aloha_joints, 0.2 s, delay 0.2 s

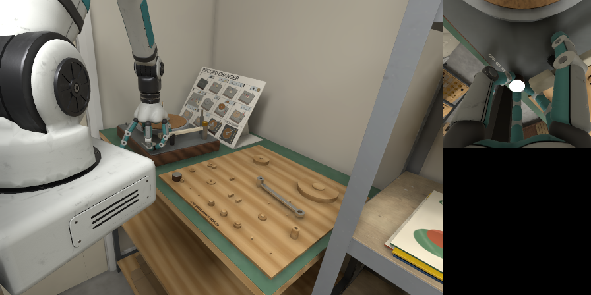R joints -28 34 112 0 34 139, 497 228 69, 1 0 -100, -36 -93 0, 24, tips 0 -20 145, 89 -29 145, 11 17 145, -12 16 145, -89 -29 145. Torso joints 755. Base. Camera -91 -349 436, 81 43 -41, 50 -86 8
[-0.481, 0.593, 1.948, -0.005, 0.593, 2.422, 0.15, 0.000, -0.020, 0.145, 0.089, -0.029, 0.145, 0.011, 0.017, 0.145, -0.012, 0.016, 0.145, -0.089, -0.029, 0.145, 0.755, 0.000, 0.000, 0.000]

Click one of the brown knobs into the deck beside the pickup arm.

[-0.480, 0.594, 1.948, -0.002, 0.597, 2.419, 0.17, 0.000, -0.021, 0.144, 0.090, -0.029, 0.145, 0.012, 0.018, 0.145, -0.013, 0.017, 0.145, -0.090, -0.029, 0.145, 0.755, 0.000, 0.000, 0.000]
